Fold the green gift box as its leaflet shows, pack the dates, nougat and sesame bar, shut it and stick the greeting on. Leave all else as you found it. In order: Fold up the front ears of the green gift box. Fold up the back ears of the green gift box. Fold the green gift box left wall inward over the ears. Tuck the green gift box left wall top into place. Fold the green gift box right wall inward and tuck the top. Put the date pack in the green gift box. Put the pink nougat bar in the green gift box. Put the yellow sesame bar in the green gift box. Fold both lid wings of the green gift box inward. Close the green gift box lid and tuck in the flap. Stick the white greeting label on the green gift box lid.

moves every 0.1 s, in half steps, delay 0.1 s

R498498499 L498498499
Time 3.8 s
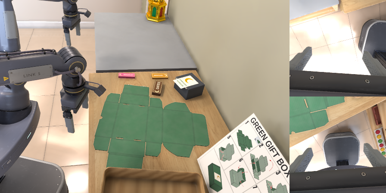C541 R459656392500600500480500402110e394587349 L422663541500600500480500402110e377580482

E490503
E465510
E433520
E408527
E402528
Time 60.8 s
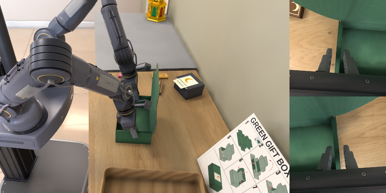C541 R510690410527596499500499400024e453582370 L510690468527596501498501400024e463582516

R434454440503496524500 L506462578503568524500
R421484412501498512500 L524494603505590510500
R416494403498500506500 L538504608504598504500
R416496401498500506500 L554502597504600502500
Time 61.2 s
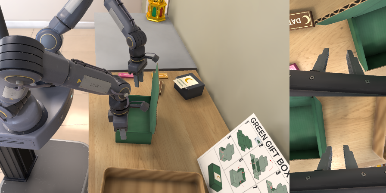C541 R497681397512599500501500400024e440577361 L513683484512599495451501413045e458583532

R416498399500500506500 L573502586504600502500e523570559
R429498414 L588506573504602502500
R459498452 L592514563504602502500
L579536548502594502500
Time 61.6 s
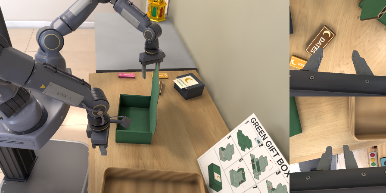C541 R482681378509600501501501400024e422571357 L529683501504599491406501465062e462596544

L550572529502582502500
L523580515502560500500
L506548504502532498500
L500514500
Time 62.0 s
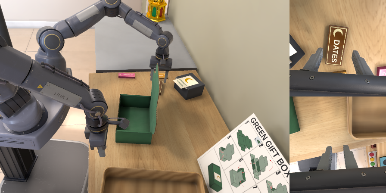C541 R482681378509600500501500400024e420571357 L538696507498600491401499515062e471612545

L498500498502502498500
hold
hold
hold
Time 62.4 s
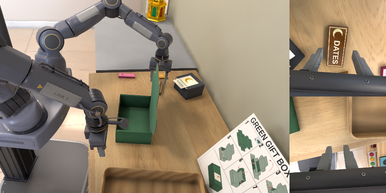C541 R481681378509600500501500400024e420571357 L538697507499600492402500517062e472613545

R498500498
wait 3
L500518500500500500494
L500538500500502500500
L500550500
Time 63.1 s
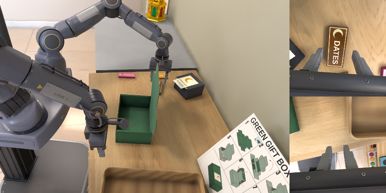C541 R481681378509600500501500400024e420571357 L538698507499600492402500517062e472614544

L500546500500502500500e510532501
L498528500500502500494e506524504
L498512500
L498500500500500498494
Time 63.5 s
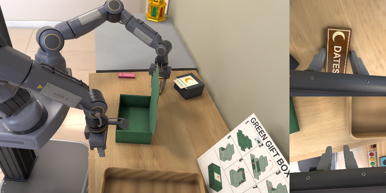C541 R481681378509600500501500400024e421571357 L538707507498600491402500519050e474619545

hold
L498498500500500500494
hold
hold
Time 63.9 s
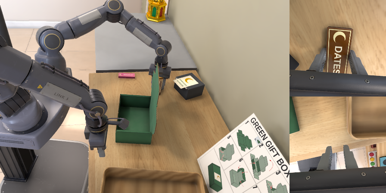C541 R481681378509600500501500400024e421571357 L538707507499600491402500519046e474619545

hold
hold
hold
L498498502
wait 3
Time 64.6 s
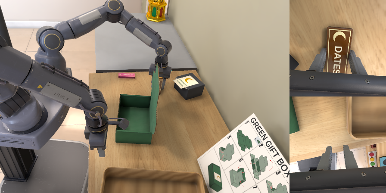C541 R481681378509600500501500400024e421571357 L538707507498600491402500519046e474619545

L498444500
L496392498
R498498498 L486370497500494500500
L464392496500482500500e460434508
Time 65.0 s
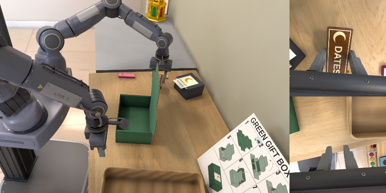C541 R481681378509600500501500400024e421571357 L538694507499600492402500519046e472613545

L423434492500462500500e439428523
L387474484500442500500e425422524
L380496461500430500500
L394500430500426502500
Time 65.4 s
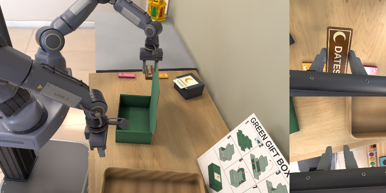C541 R482681378509600500501500400024e421571357 L521682505502600492401501487046e460598548

L424500398498428502500
L443500375498428500500
L458498360498428500500e537478418
L474498359500430500500e549492409
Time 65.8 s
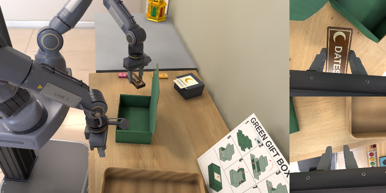C541 R482681378509600500501500400024e421571357 L506683483506600494420501440046e456586539

L494500360500432500500
L510502357498434500500
L518502359498436500500
L520500359498436498500
